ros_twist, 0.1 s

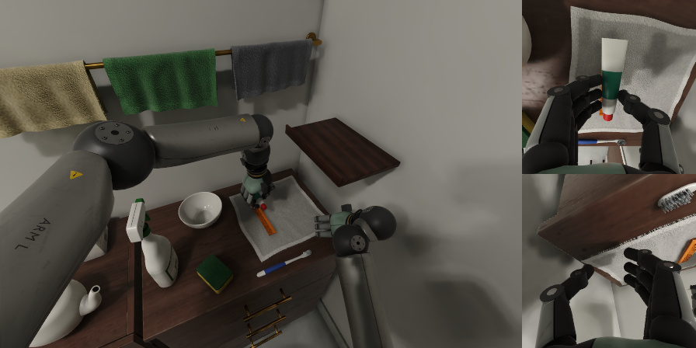R 510 -294 52, 54 9 -84, 4 99 13, 45, tips 0 -32 145, 23 30 147, 0 30 146, -23 30 147. L 630 -73 95, 15 -4 -99, 33 -94 9, 21, tips 0 21 145, 23 -17 146, 0 -18 146, -23 -16 147. Base. Head -8 42. Camera 138 -13 657, 73 -10 -67, -14 -99 0

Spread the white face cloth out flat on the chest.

right_twist: {linear: {x: 0.000, y: 0.000, z: 0.000}, angular: {x: 0.00, y: 0.00, z: 0.00}}
right_gripper: {position: 0.044}
right_thumb: {thumb_x: 0.000, thumb_y: 0.000, thumb_z: 0.000}
right_index: {index_x: 0.000, index_y: 0.000, index_z: 0.000}
right_middle: {middle_x: 0.000, middle_y: 0.000, middle_z: 0.000}
right_ring: {ring_x: 0.000, ring_y: 0.000, ring_z: 0.000}
left_twist: {linear: {x: -0.040, y: -0.121, z: -0.063}, angular: {x: -0.03, y: 0.02, z: -0.06}}
left_gripper: {position: 0.007}
left_thumb: {thumb_x: 0.000, thumb_y: 0.000, thumb_z: 0.000}
left_index: {index_x: 0.000, index_y: 0.000, index_z: 0.000}
left_middle: {middle_x: 0.000, middle_y: 0.000, middle_z: 0.000}
left_ring: {ring_x: 0.000, ring_y: 0.000, ring_z: 0.000}
cmd_vel: {linear: {x: 0.000, y: 0.000}, angular: {z: 0.00}}
head: {pan: 0.00, tilt: 0.00}
